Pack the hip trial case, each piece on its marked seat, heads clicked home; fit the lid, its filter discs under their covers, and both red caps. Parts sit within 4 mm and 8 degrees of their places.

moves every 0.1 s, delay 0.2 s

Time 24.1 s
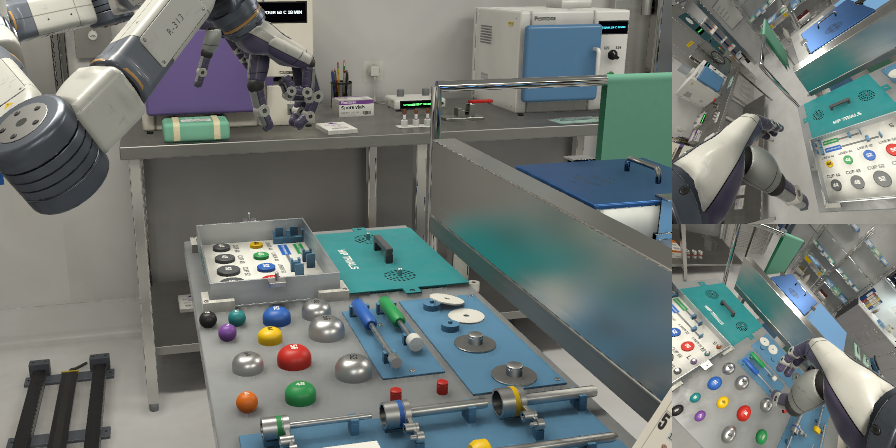C517 R481544533500600500589500546028t515525624i524568625m506568625r490540566l479539560e424541462 L448543641500600500412500453096t515512623i521394624m504394625r487393622l472396602e379510697

R529500507501506498500e489403495
R528499507501506498500e494409508
R529501511501506498500e506433520
R539507514502508497500e516451528
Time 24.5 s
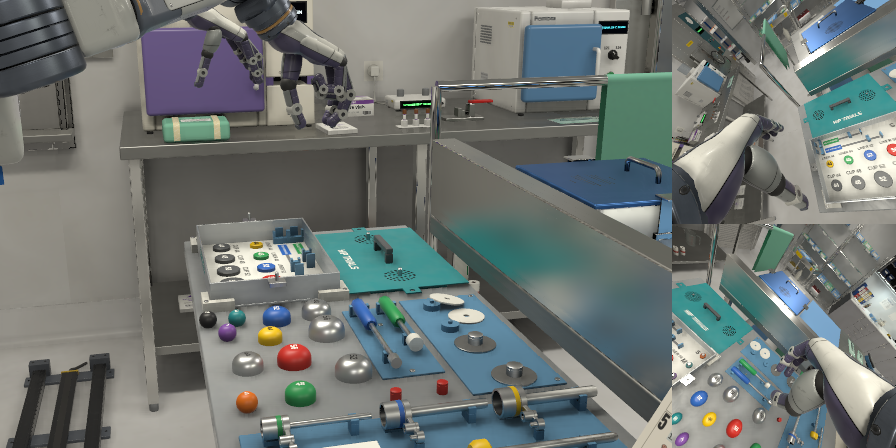C517 R493544537502600500592498540028t515525624i524568625m506568625r490540566l479539560e422512459 L449543641500600500412500453096t515512623i521394624m504394625r487393622l472396602e379510697

R547515516502510496500
R544530515502509496500
R535542512501506497500
R524551508501504498500
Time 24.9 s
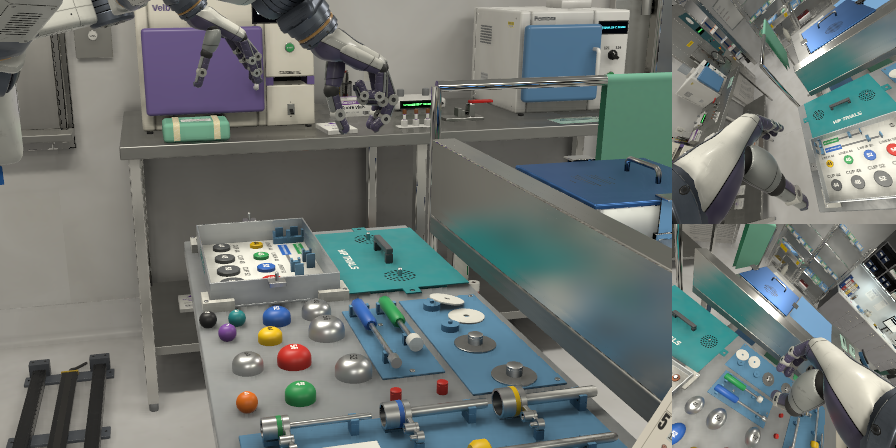C517 R507547542505600501595495530028t515525624i524568625m506568625r490540566l479539560e428488471 L448543641500600500412500453096t515512623i521394624m504394625r487393622l472396602e379510697

R517555506501503498500
R511558504
R508558503501501499500
R505559502
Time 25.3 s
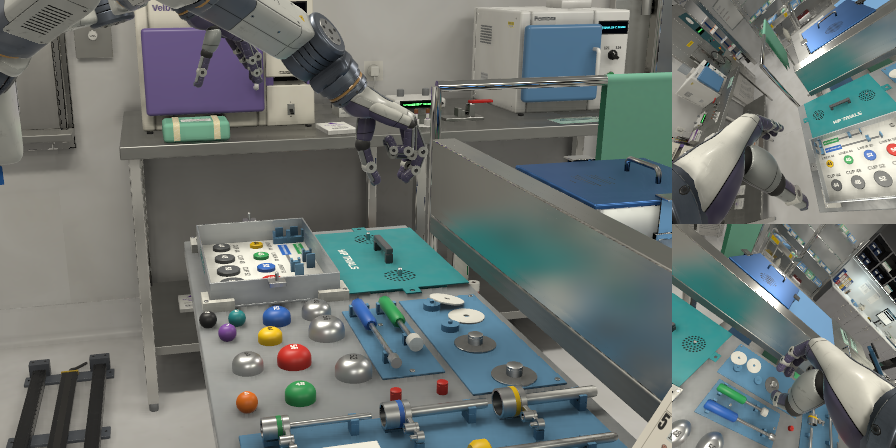C517 R519569546508600502597492523028t515525624i524568625m506568625r490540566l479539560e439488482 L448543641500600500412500453096t515512623i521394624m504394625r487393622l472396602e379510697

R503558501
R501551500
R500541500e513519512
R500526500e509508512
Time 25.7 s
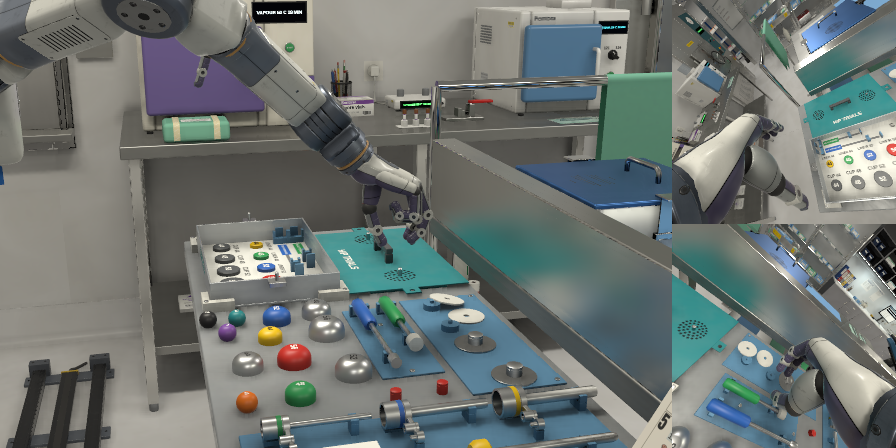C517 R521593547508600502597492522028t515525624i524568625m506568625r490540566l479539560e448498488 L448543641500600500412500453096t515512623i521394624m504394625r487393622l472396602e379510697

R499514501e506503509
hold
R500501500
hold
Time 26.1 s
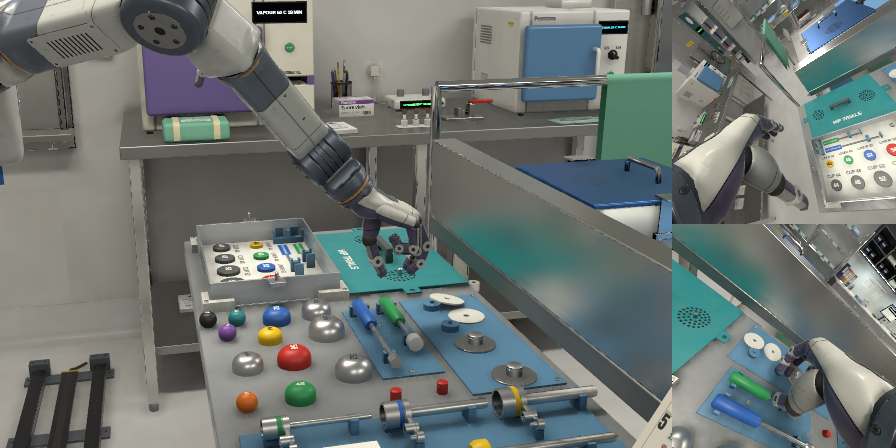C517 R521603547508600502597491522028t515525624i524568625m506568625r490540566l479539560e452503492 L448543641500600500412500453096t515512623i521394624m504394625r487393622l472396602e379510697

hold
R500501500 L500501500
R500505500e500505500 L500505501e500505500
R500513500e500513500 L500513500e500513500
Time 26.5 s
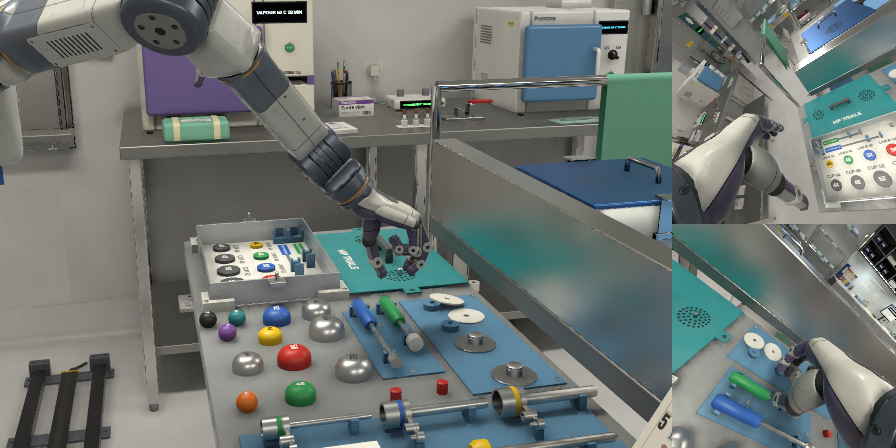C517 R521603547509600502597491522028t515525624i524568625m506568625r490540566l479539560e452503493 L448543641500600500412500453096t515512623i521394624m504394625r487393622l472396602e379510697

R500521500e500520500 L500521500e500520500
R500524500e500523500 L501524500e500523500
R500523500e500522500 L501523500e500523500
R500518500e499519500 L500518500e500520500
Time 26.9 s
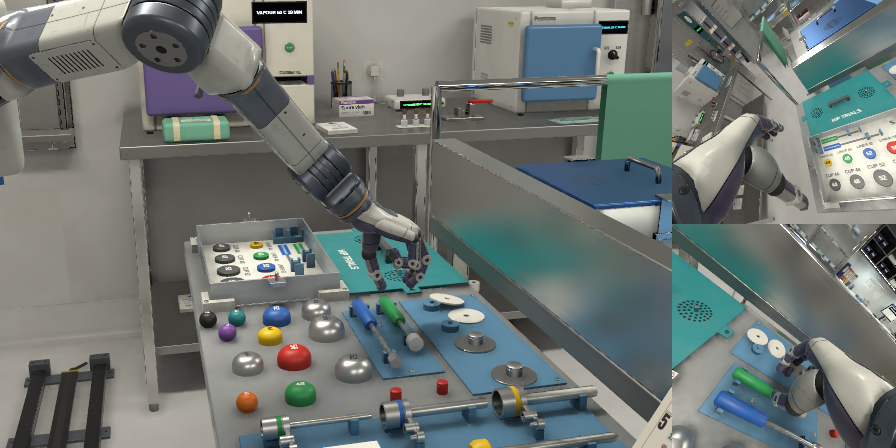C517 R521610547509600502597491522028t515525624i524568625m506568625r490540566l479539560e452508493 L448550641500600500412500453096t515512623i521394624m504394625r487393622l472396602e379514697

R500508500e499510499 L499508500
hold
hold
L500501500
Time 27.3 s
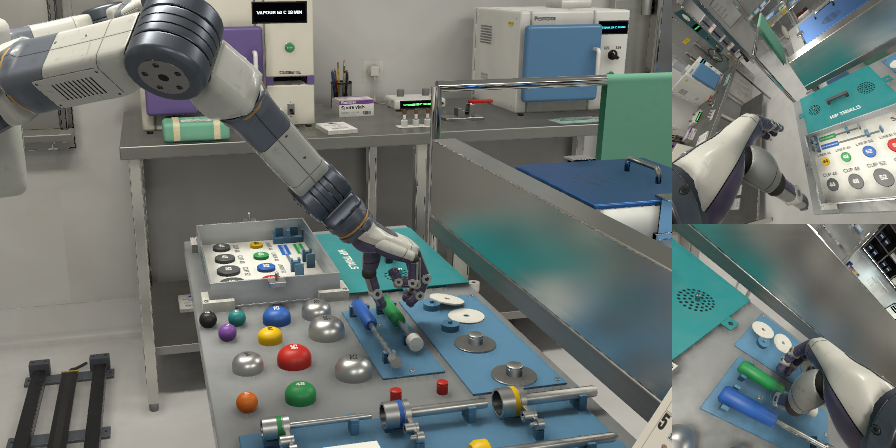C517 R521616547508600502597491522028t515525624i524568625m506568625r490540566l479539560e452516493 L448556641500600500412500453096t515512623i521394624m504394625r487393622l472396602e379522697

hold
R500500500
R500490500
R500478500
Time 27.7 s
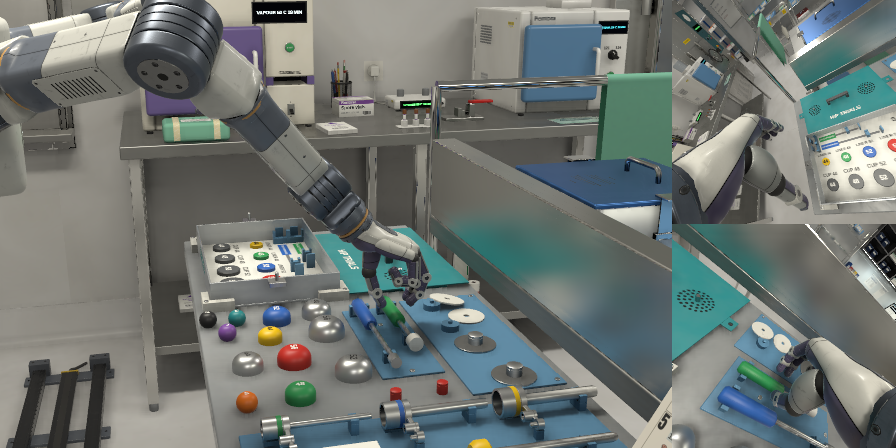C517 R521616547509600502597491522028t515525624i524568625m506568625r490540566l479539560e452516493 L448556641500600500412500453096t515512623i521394624m504394625r487393622l472396602e379522697

R499464500
R496456500
R493452501
R488455502
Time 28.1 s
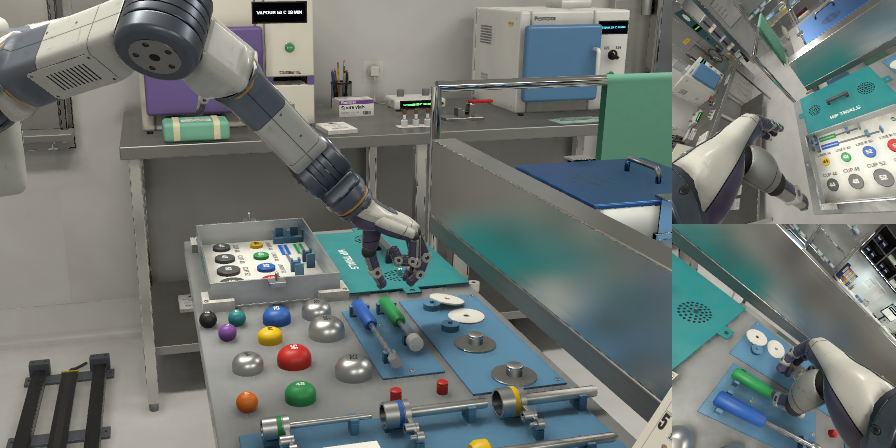C517 R521605547509600502597491522028t515525624i524568625m506568625r490540566l479539560e450510491 L449556641500600500412500453096t515512623i521394624m504394625r487393622l472396602e379522697

R480467503
R474484503
R478496502
R488500501
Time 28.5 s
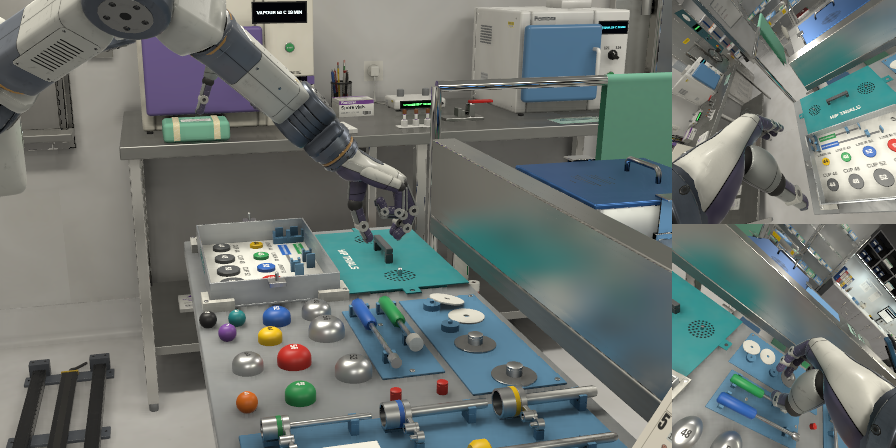C517 R516589547509600502597491522028t515525624i524568625m506568625r490540566l479539560e442499488 L448556641500600500412500453096t515512623i521394624m504394625r487393622l472396602e379522697

R496501501
hold
hold
hold
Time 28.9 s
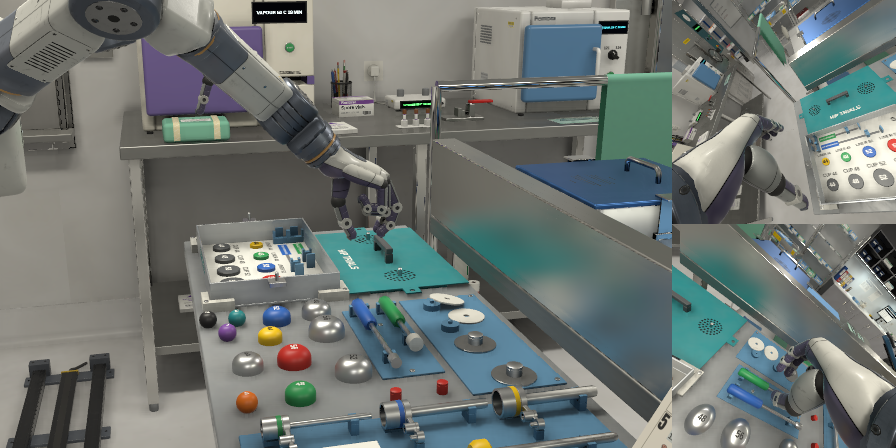C517 R510588548509600502597491522028t515525624i524568625m506568625r490540566l479539560e440499484 L448556641500600500412500453096t515512623i521394624m504394625r487393622l472396602e379522697

R500500499
R500499498
R502498494499501499500
R504495488499503498500
R506492480499504497500
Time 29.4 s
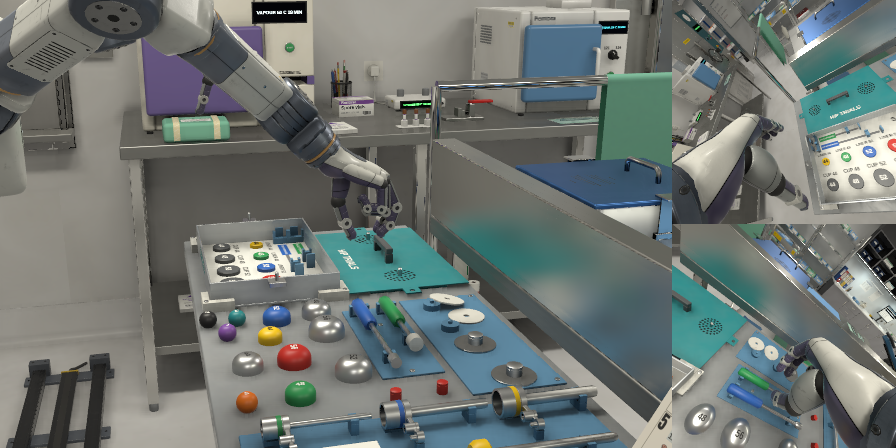C517 R510588548509600502597491522028t515525624i524568625m506568625r490540566l479539560e440498484 L448556641500600500412500453096t515512623i521394624m504394625r487393622l472396602e379522697

R506489473499505497500
R506489467499506497500e484511477
R506490464499507497500e482517473
R504493463499508497500e481523472
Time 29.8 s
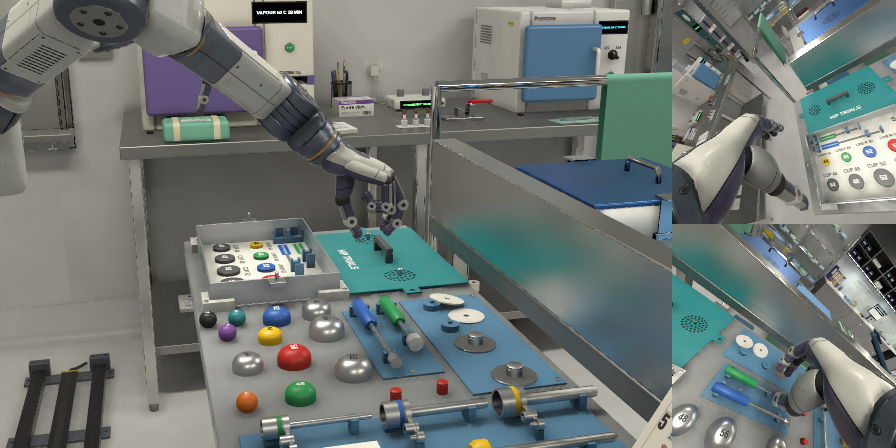C517 R512585540512599500598488517028t515525624i524568625m506568625r490540566l479539560e436499479 L448556641500600500412500453096t515512623i521394624m504394625r487393622l472396602e379522697

R502496465499508497500e481527473
R499500469499507499500e482533474
R498504474500506500500e485538478
R496508482501504501500e487540482
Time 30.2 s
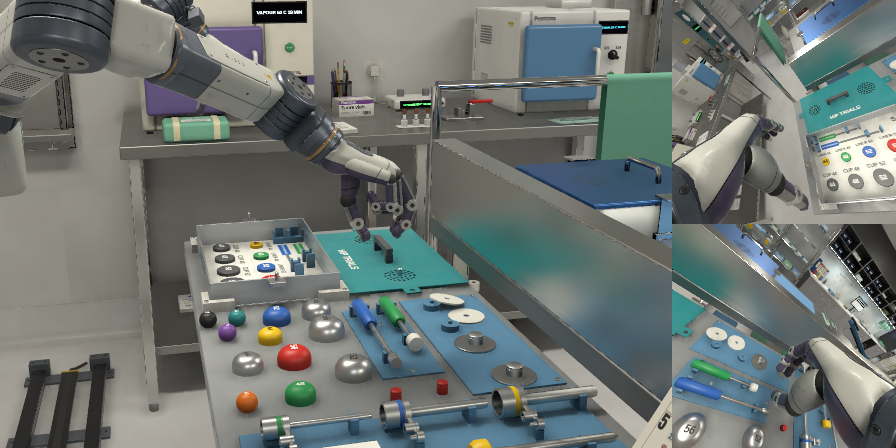C517 R514582525516599498598484506028t515525624i524568625m506568625r490540566l479539560e428508467 L448556641500600500412500453096t515512623i521394624m504394625r487393622l472396602e379522697

R496511491501502502500e491543487
R496512502501500502500e497546493
R496514512501499503500e502549499
R497512522501497503500e507546505
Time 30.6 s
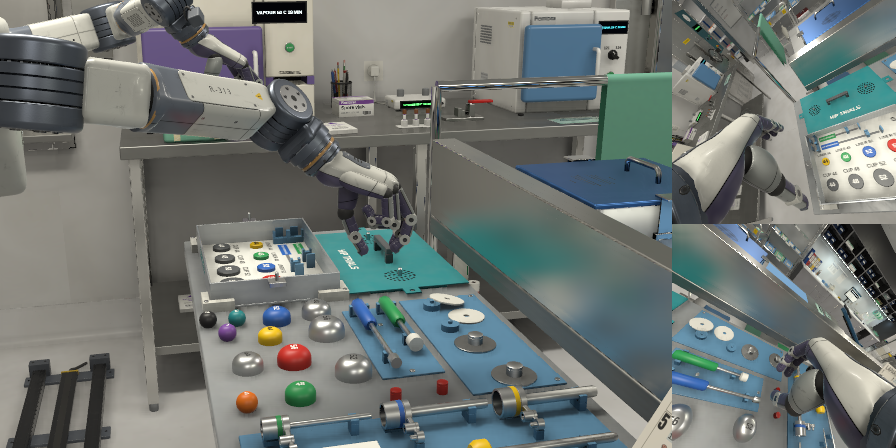C517 R513584517515599498599485500028t515525624i524568625m506568625r490540566l479539560e423525459 L448556641500600500412500453096t515512623i521394624m504394625r487393622l472396602e379522697

R498509528501495503500e510543510
R498506533501493502500e513540515
R498503535501493502500e515531517
R498500535500492501500
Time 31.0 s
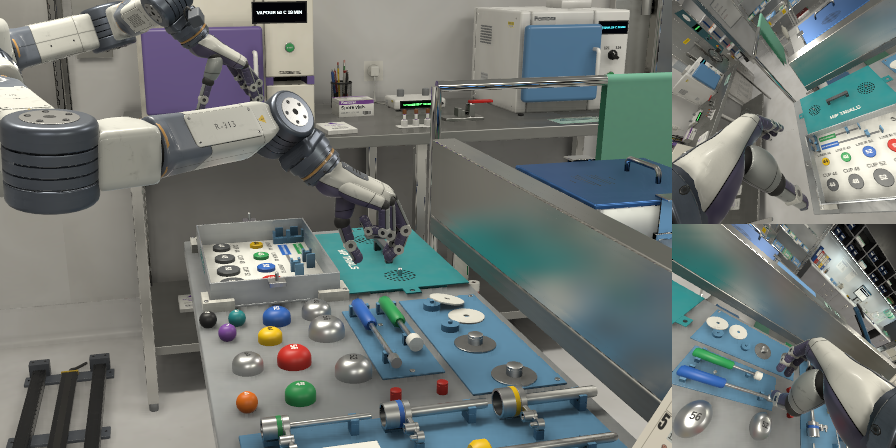C517 R511589525511599500599489504028t515525624i524568625m506568625r490540566l479539560e425545461 L448556641500600500412500453096t515512623i521394624m504394625r487393622l472396602e379522697

R499497533500492500500
R498496530500493500500
R498496524500495500500
R499496517500496500500
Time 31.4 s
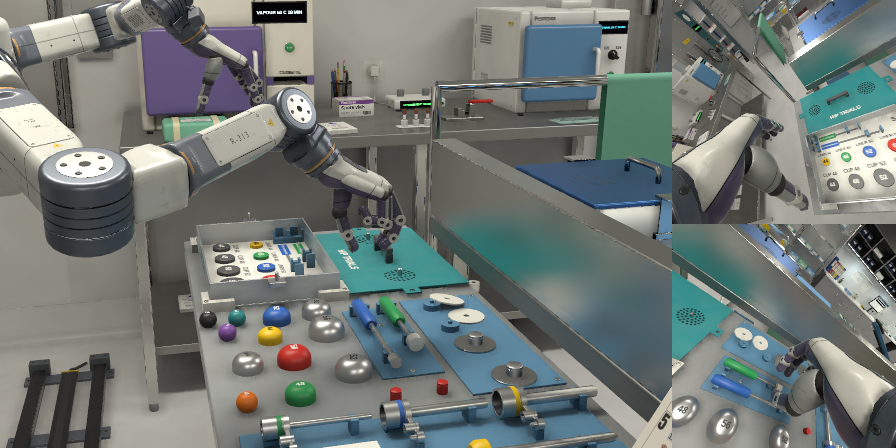C517 R510590540509600502598491516028t515525624i524568625m506568625r490540566l479539560e431557469 L448556641500600500412500453096t515512623i521394624m504394625r487393622l472396602e379522697

R499497511500497500500e506502507
Re503498502
R500500501
hold
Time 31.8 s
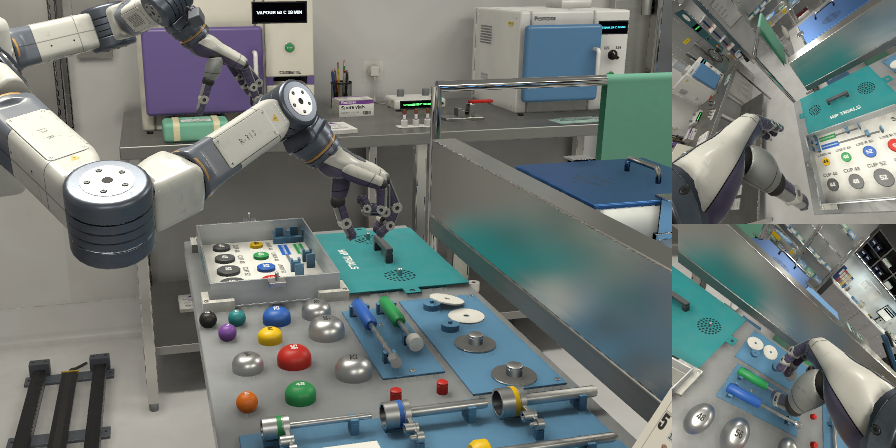C517 R510588548509600502597491522028t515525624i524568625m506568625r490540566l479539560e435561474 L448556641500600500412500453096t515512623i521394624m504394625r487393622l472396602e379522697

hold
R512500499
R524503498
R527518498
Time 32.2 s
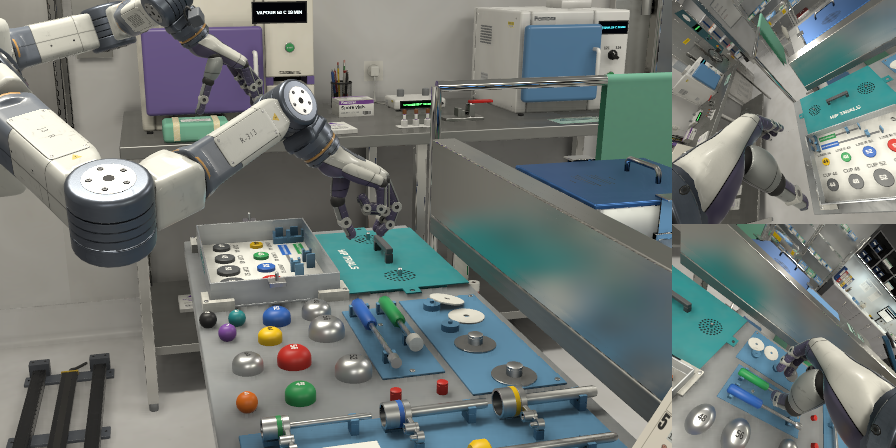C517 R510588548509600502597491522028t515525624i524568625m506568625r490540566l479539560e435560474 L448556641500600500412500453096t515512623i521394624m504394625r487393622l472396602e379522697

R523534498
R514545498
R507547499
R502543499
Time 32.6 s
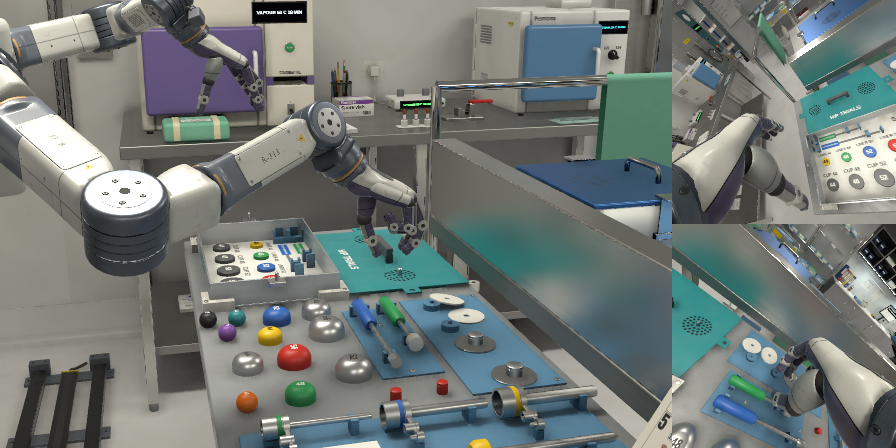C517 R520597547508600502597492522028t515525624i524568625m506568625r490540566l479539560e438565479 L449556641500600500412500453096t515512623i521394624m504394625r487393622l472396602e379522697

R501535500
R500522500
R500511500
R500504500
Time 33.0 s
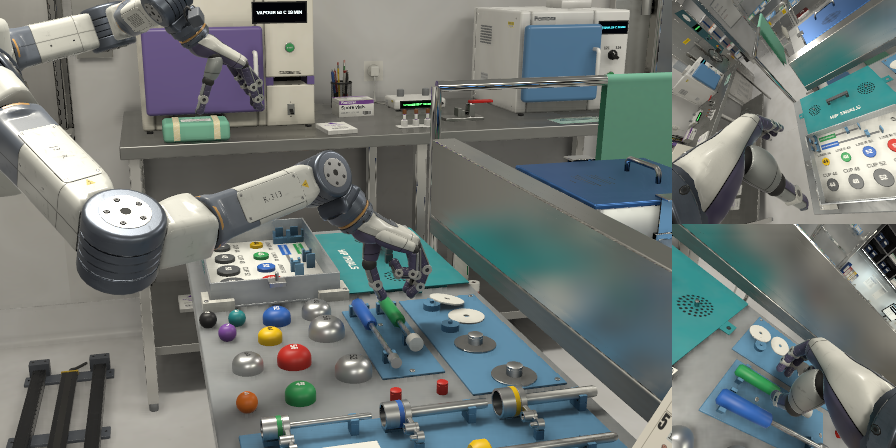C517 R521614547508600502597491522028t515525624i524568625m506568625r490540566l479539560e436571480 L448556641500600500412500453096t515512623i521394624m504394625r487393622l472396602e379522697

hold
hold
hold
R500507499
R500513498499501500500
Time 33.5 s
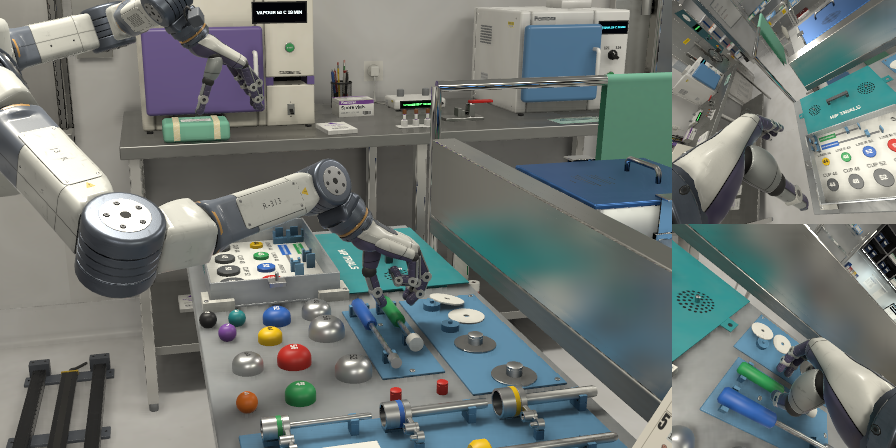C517 R521616547509600502597491522028t515525624i524568625m506568625r490540566l479539560e435572480 L448556641500600500412500453096t515512623i521394624m504394625r487393622l472396602e379522697

R499515499
R500512500t500505500i500495500m500495500
R500509500
R500505500t500505500i500495500m500495500
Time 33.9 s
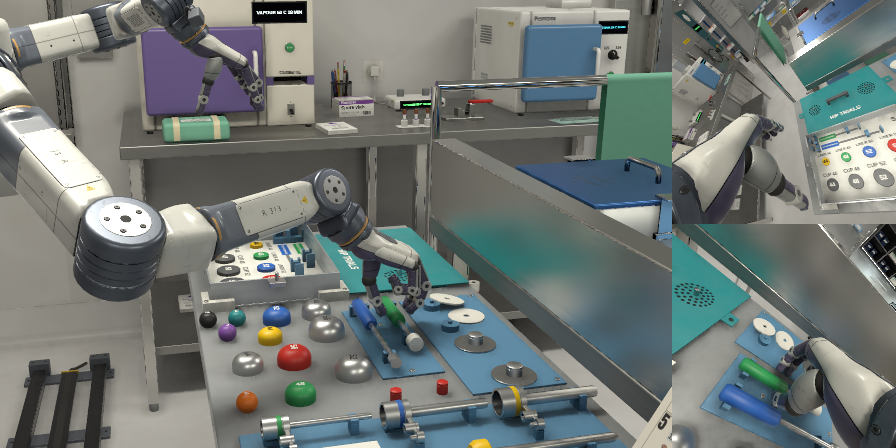C517 R521620547509600501597491521028t515525624i524568625m506568625r490540566l479539560e435574481 L448556641500600500412500453096t515512623i521394624m504394625r487393622l472396602e379522697

R500502500t500505500i500494500m500495500
Rt500501500i500499500m500499500
Rt501510497i499495498m500495498r500500499l500500498
Rt502519493i498491496m500491495r500500497
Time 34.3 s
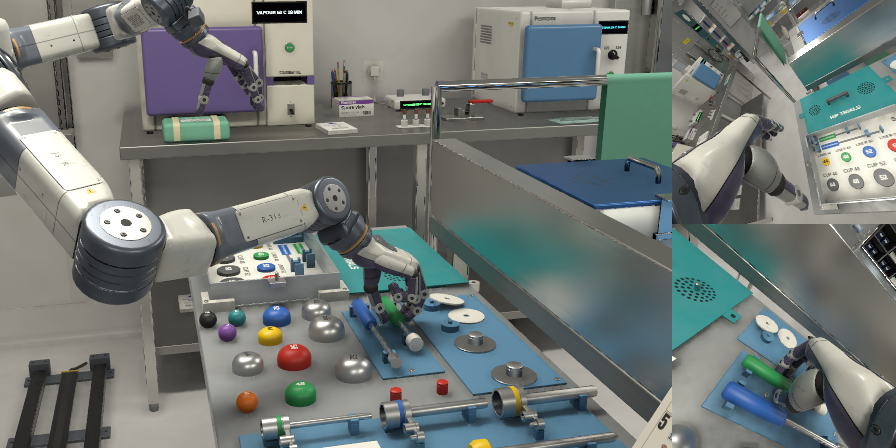C517 R521622547509600501597491521019t515530625i524563626m506564626r490540566l479539560e434575481 L448556641500600500412500453096t515512623i521394624m504394625r487393622l472396602e379522697

Rt503525490i498488495m500488494l501500497
Ri498488496r500500497
Ri498487496m499488495r500500497l501501497
hold
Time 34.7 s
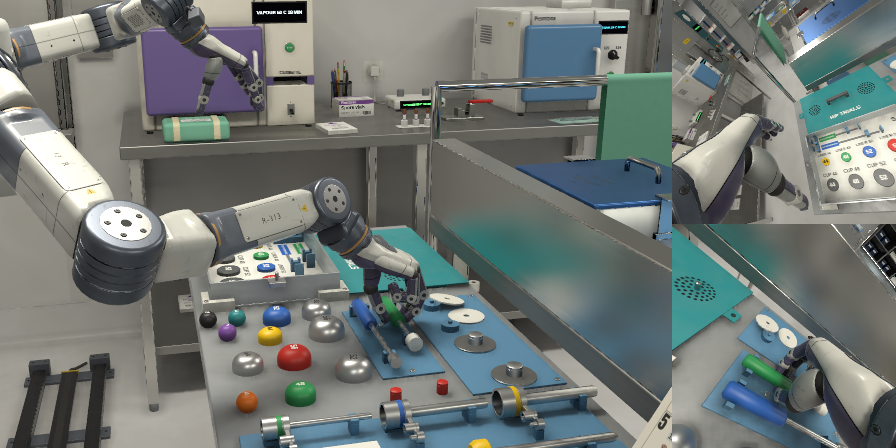C517 R521622547509600501597491521016t515532624i523562625m506563625r490540564l479539558e434575481 L448556641500600500412500453096t515512623i521394624m504394625r487393622l472396602e379522697

Rr500500497l500500498
R500498500r500500497l500500498
R500495500
R500487500t502522492r500501497l500501498
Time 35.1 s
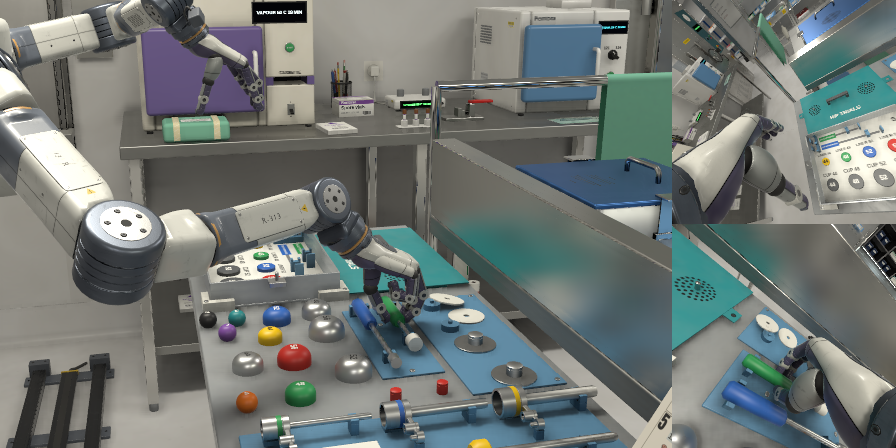C517 R521622547509600501597491521015t515533624i523563625m506563625r490540561l479540555e434575481 L448556641500600500412500453096t515512623i521394624m504394625r487393622l472396602e379522697

R499480502
R494472513501500499500
R488469526501500497500r500501499l500501498
R483475538501500494500e506504510
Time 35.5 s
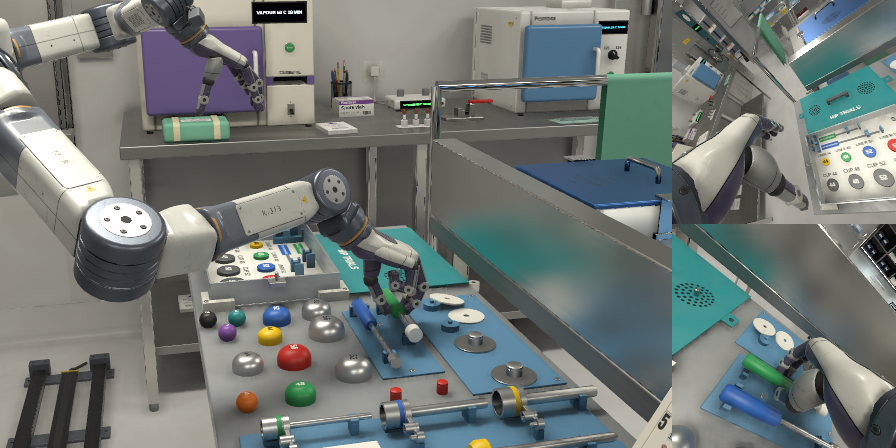C517 R521618547509600501597491521015t515532624i523563625m506562625r490541558l478541553e435573481 L448556641500600500412500453096t515512623i521394624m504394625r487393622l472396602e379522697

R480486545501499492500
R478493548502499491500r499501499
R478496548503500489500
R477498548503500488500
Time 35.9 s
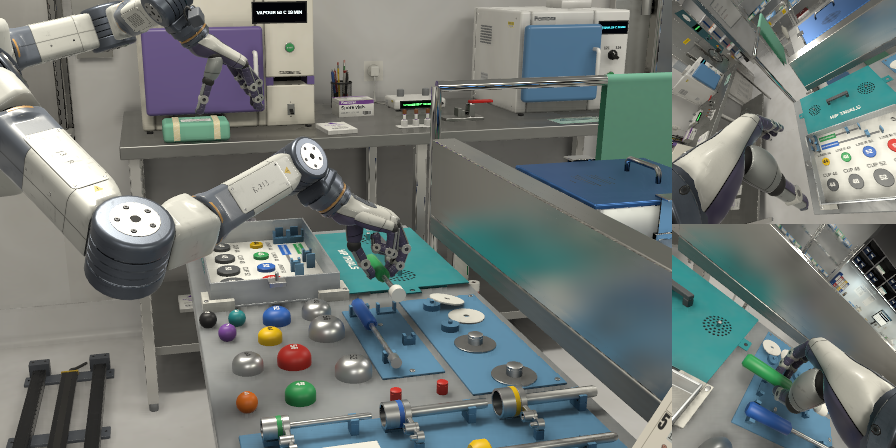C517 R515608561517599503596483522015t515532624i523562625m506562625r490542557l478542551e437575485 L448556641500600500412500453096t515512623i521394624m504394625r487393622l472396602e379522697

R476500549502500488500
R477500549503500487500
R477501550503500487500e495525535
R477501549503500486500e494522536
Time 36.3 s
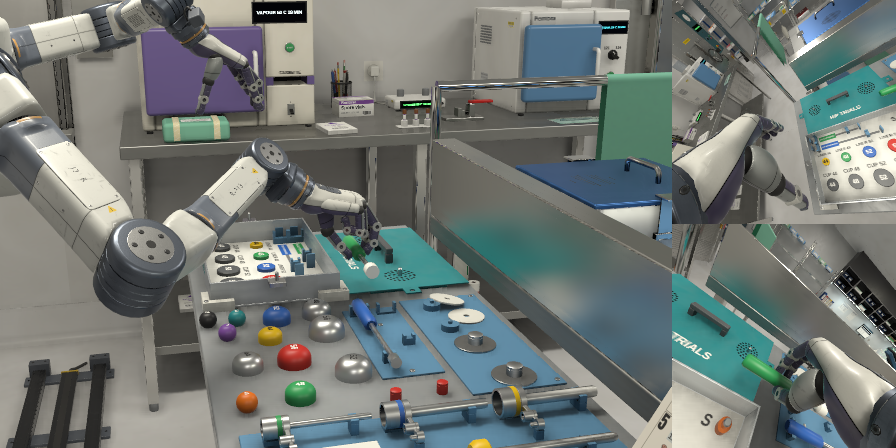C517 R507607579530595507593469521015t515532624i523562625m506562625r490542556l478542551e436586496 L448556641500600500412500453096t515512623i521394624m504394625r487393622l472396602e379522697

R477501549503500486500e493522538
R477502548503500487500e491521539
R478503549503500488500e490518540
R478503548502500488500e489515541
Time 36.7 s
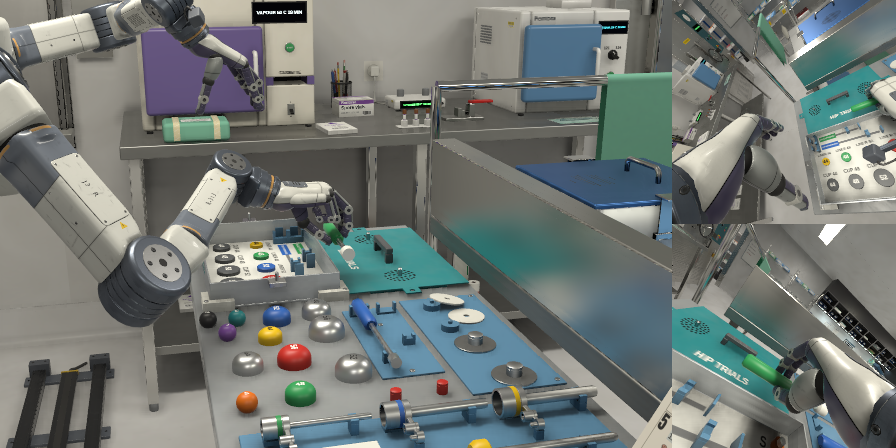C517 R497607602550586511584448519015t515532624i523562625m506562625r490542556l478542551e434596512 L448556641500600500412500453096t515512623i521394624m504394625r487393622l472396602e379522697

R478504548502500489500e489513541
R478507549502499490500e488510542
R480510546502499491500e488507540
R483515537502500493500e489505533
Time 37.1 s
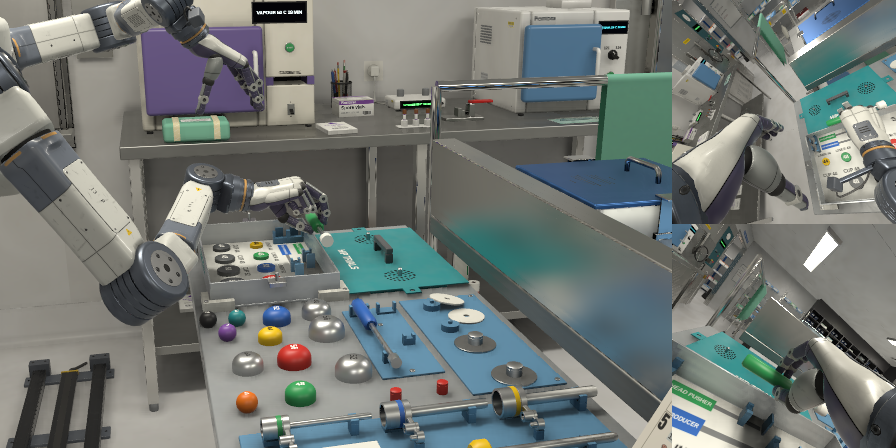C517 R487608623564575514574434516015t515532624i523562625m506562625r490542556l478542551e429603530 L448556641500600500412500453096t515512623i521394624m504394625r487393622l472396602e379522697

R487518527501500496500
R493515514
R497509504
R500504500500500500500
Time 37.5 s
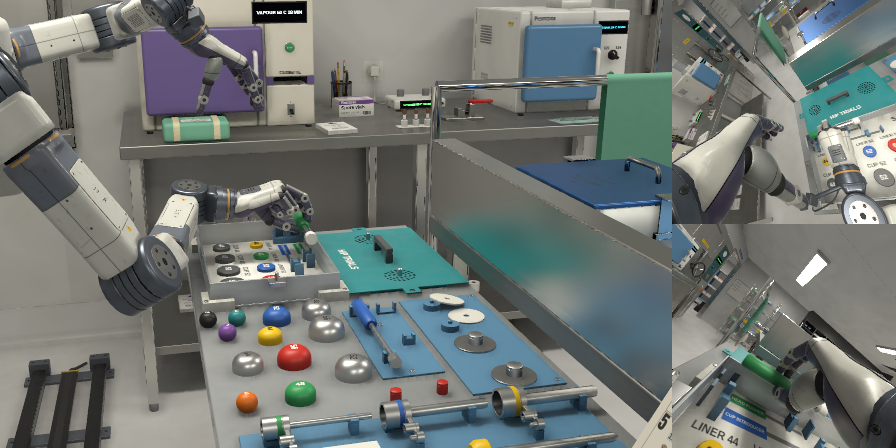C517 R480613639571568516566427515015t515532624i523562625m506562625r490542556l478542551e424605544 L448556641500600500412500453096t515512623i521394624m504394625r487393622l472396602e379522697

hold
hold
hold
R499502499500499500500
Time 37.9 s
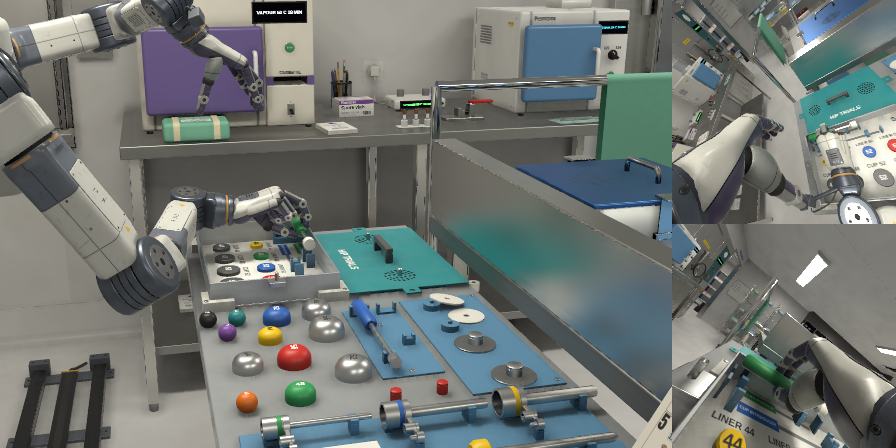C517 R480616640572568516566427515015t515532624i523562625m506562625r490542556l478542551e423605545 L448556641500600500412500453096t515512623i521394624m504394625r487393622l472396602e379522697

R499505498501498500500
R500508499
R500508500500499500500
R500508500
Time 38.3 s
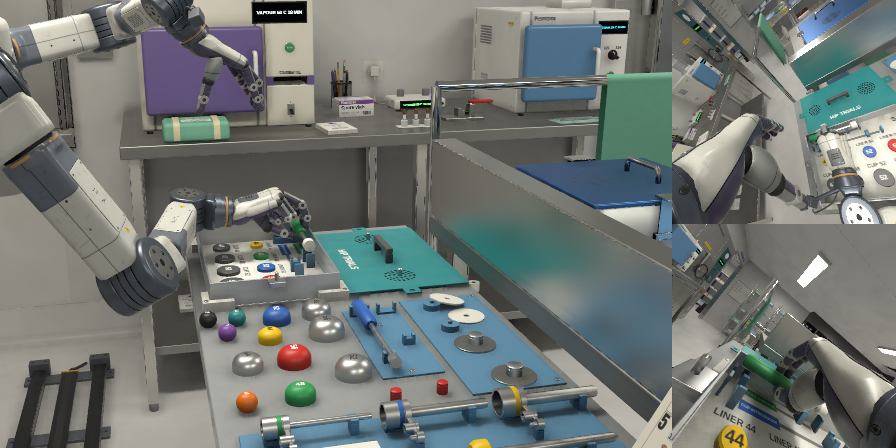C517 R479617640571568517566427516015t515532624i523562625m506562625r490542556l478542551e423606544 L448556641500600500412500453096t515512623i521394624m504394625r487393622l472396602e379522697

R500507500t501517494i499490497m500491496r500501500
R500505500t500506499i500497499m500497499r500501500
R499503500t500499500i500501500m500501500r500499500
R499501499t500497500i500503500m500503500r500499500
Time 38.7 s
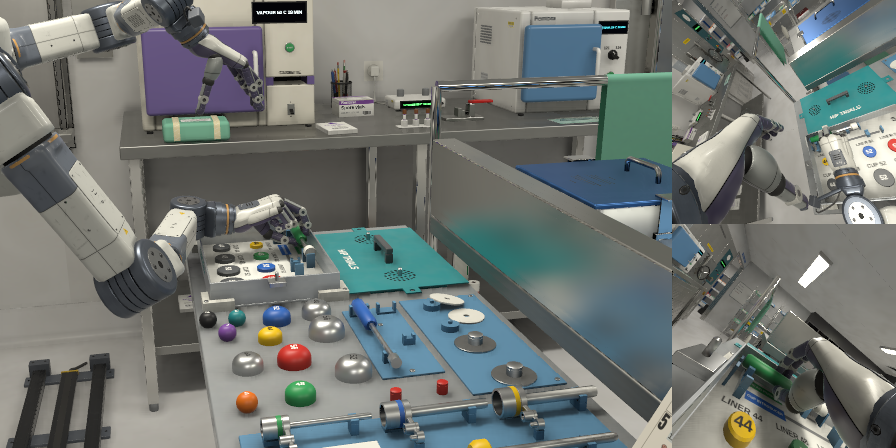C517 R480620640571568518566427516015t515532624i523562625m506562625r490542556l478542551e422606543 L448556641500600500412500453096t515512623i521394624m504394625r487393622l472396602e379522697

hold
Rt500499500
hold
R499498500
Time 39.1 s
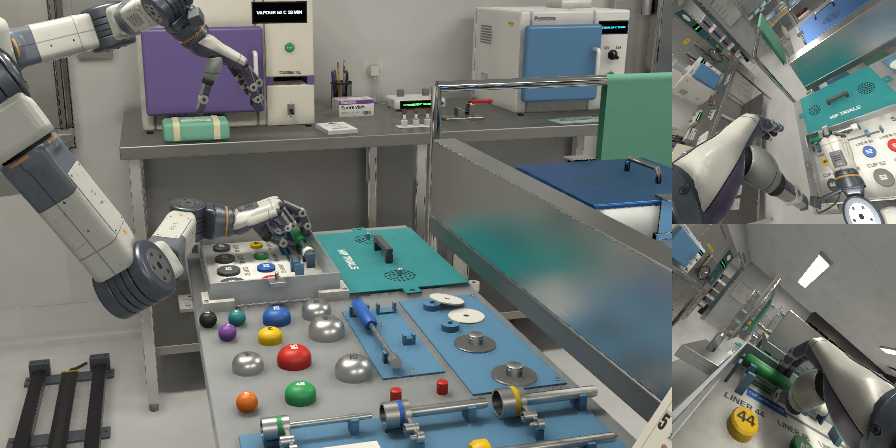C517 R479621640571568518566427516021t515529624i524565626m506565625r490542556l478542551e422606543 L448556641500600500412500453096t515512623i521394624m504394625r487393622l472396602e379522697

R495487499
R493476495t500497500i500503500m500503500r500500501l500499501
R500474478499500503500r500498503e509497481
R511479461498500506500t500497500r500499506l501498505e513494465
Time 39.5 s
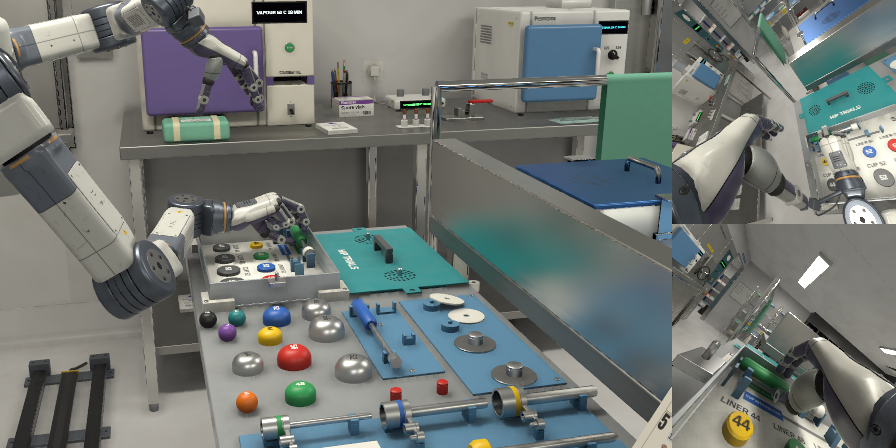C517 R478617640571568518566427516021t515529624i524565625m506565625r490542556l478542551e422606543 L448556641500600500412500453096t515512623i521394624m504394625r487393622l472396602e379522697

R518485451498501508500l501499503e513493456
R519491447498501509500r500500503l501499506e510491453
R519495447498500511500r500500502e509488452
R519496448497500512500r500500502e509484453
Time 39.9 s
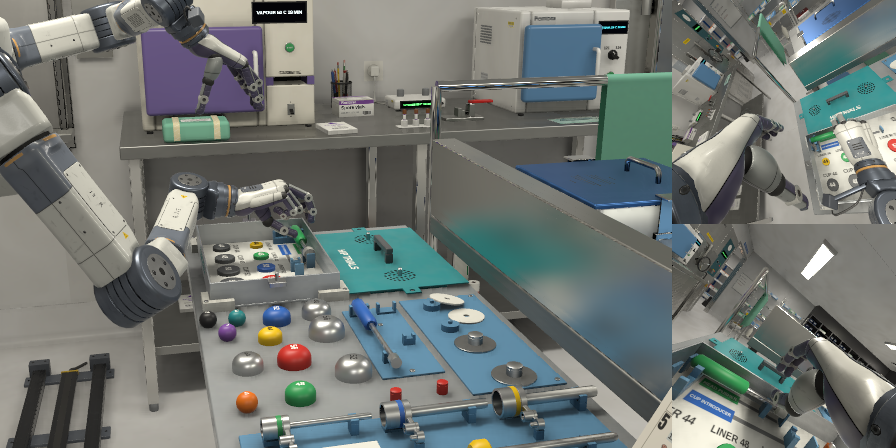C517 R482610623565575516572433518027t515526624i524568625m506568625r490541562l478540555e426604531 L448556641500600500412500453096t515512623i521394624m504394625r487393622l472396602e379522697

R519498447497501513500r500500502l500500502e509481455
R520499447497501514500r500500502
R520499447497500514500r500500502
R521498447496500515500
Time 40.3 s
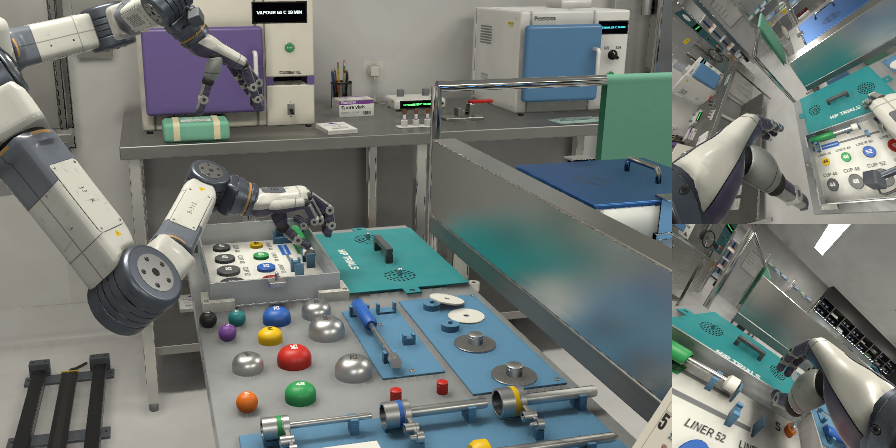C517 R490609600551585512583448519027t515526624i524568625m506568625r490540564l478539559e430598510 L448556641500600500412500453096t515512623i521394624m504394625r487393622l472396602e379522697

R520499448496501515500r500500501e506468460
R520499446497501514500e504465460
R519501447497500513500e500465462
R520502446497500513500
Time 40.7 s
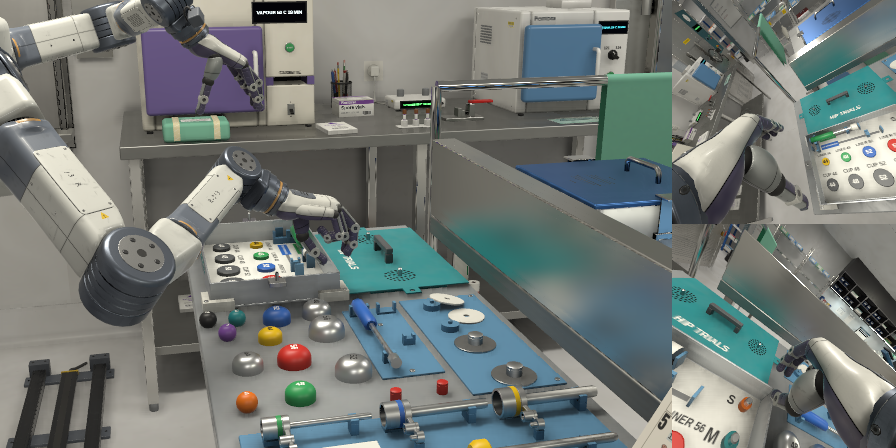C517 R498609578532595507592468521027t515526624i524568625m506568625r490540566l478539559e433586493 L448556641500600500412500453096t515512623i521394624m504394625r487393622l472396602e379522697

R520504447498500511500
R519506449498501510500
R515510457498501507500
R511514467499500505500
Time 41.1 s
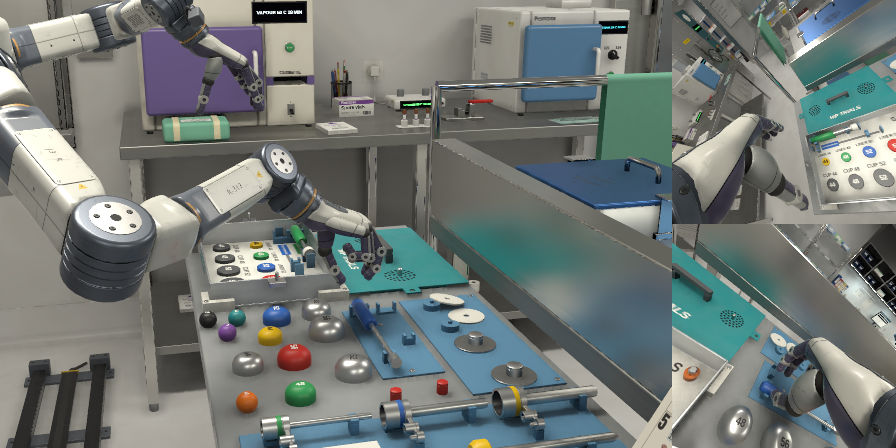C517 R506610555515599504596485522027t515526624i524568625m506568625r490540566l478539559e432572478 L448556641500600500412500453096t515512623i521394624m504394625r487393622l472396602e379522697

R507513481
R503508492
R500504499
R500501501499500500500
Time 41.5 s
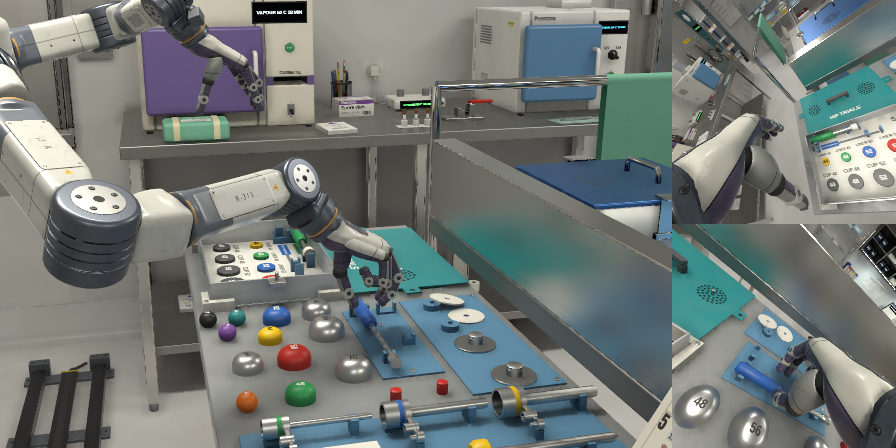C517 R510615543509600503597491522027t515526624i524568625m506568625r490540566l478539559e430566472 L448556641500600500412500453096t515512623i521394624m504394625r487393622l472396602e379522697

hold
hold
R500507500
R500513500
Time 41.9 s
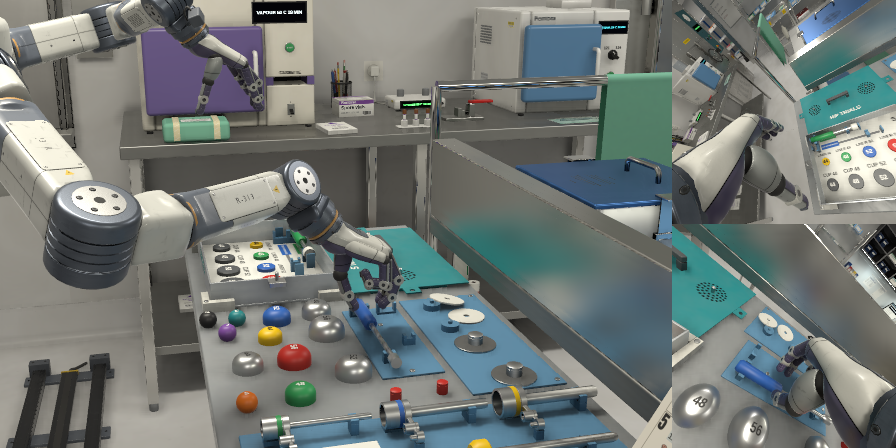C517 R510616543508600502597491522027t515526624i524568625m506568625r490540566l478539559e430566472 L448556641500600500412500453096t515512623i521394624m504394625r487393622l472396602e379522697

R500515500
R500513500t500504500i500495500m500495500
R500509500
R500505500i500495500m500495500
